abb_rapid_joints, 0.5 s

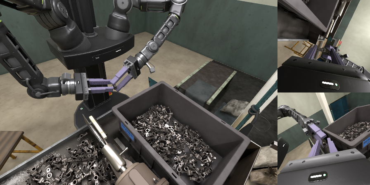R joints 39 38 -6 130 -115 -66 -164, 380 -142 228, 34 91 -24, 89 -39 -22, 31. L joints 47 69 47 128 23 7 147, 388 -113 218, 7 -92 -38, 14 -37 92, 55. Torso joints 575. Camera 822 -386 640, -53 51 -68, 67 74 3
T_ROB_R: MoveAbsJ [38.5,38.2,-6.3,129.6,-115.0,-65.9,-163.7], vmax, fine, tool0;
T_ROB_R: g_MoveTo 31.0;
T_ROB_L: MoveAbsJ [46.8,69.3,47.1,128.0,22.6,6.6,146.8], vmax, fine, tool0;
T_ROB_L: g_MoveTo 55.2;
Set_torso [575.4];

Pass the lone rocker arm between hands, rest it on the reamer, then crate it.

T_ROB_R: MoveAbsJ [37.6,39.9,-4.6,130.0,-112.2,-64.1,-165.3], vmax, fine, tool0;
T_ROB_L: g_MoveTo 44.4;
